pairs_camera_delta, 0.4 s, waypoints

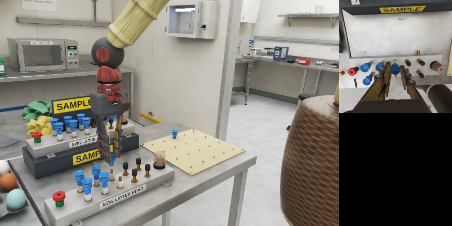R -166 112 752, -4 95 31, 75 -18 64, 24. Base. Camera 1319, 5 -95 -31

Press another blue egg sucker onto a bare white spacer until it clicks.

position x=+0 y=+4 z=+1 rotation rx=-0.2 ry=-0.1 rz=+0.2 grip=-24 | base forward=+0 left=+0 turn_left=+0.0
